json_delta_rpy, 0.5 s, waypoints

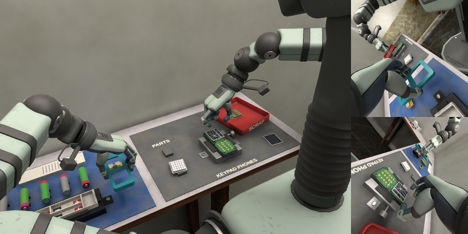R 460 -89 60, 1 3 -100, 1 100 3, 26, tips 13 12 91, 13 66 91, 5 37 62, -8 34 55. L 402 223 79, 0 0 -100, 0 100 0, 46, tips 13 -9 105, 17 -67 105, 3 -68 106, -11 -68 102. Base. Camera -126 277 569, 76 -31 -57, -43 -90 -8

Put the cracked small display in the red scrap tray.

{"right": {"position": {"x": -9.9, "y": 16.1, "z": -8.7}, "rotation": {"roll": 0.2, "pitch": 0.0, "yaw": 0.0}, "grip": 0.32, "thumb": {"thumb_x": -0.1, "thumb_y": -0.2, "thumb_z": 0.0}, "index": {"index_x": -0.3, "index_y": -0.2, "index_z": 0.0}, "middle": {"middle_x": 0.0, "middle_y": 0.0, "middle_z": -0.2}, "ring": {"ring_x": 0.0, "ring_y": 0.0, "ring_z": 0.1}}, "left": {"position": {"x": 0.0, "y": -0.1, "z": 0.0}, "grip": 0.38, "thumb": {"thumb_x": -0.4, "thumb_y": -15.1, "thumb_z": -2.0}, "index": {"index_x": 0.3, "index_y": 7.0, "index_z": -0.7}, "middle": {"middle_x": 0.2, "middle_y": 5.2, "middle_z": -1.0}, "ring": {"ring_x": 0.1, "ring_y": 2.0, "ring_z": -0.2}}}
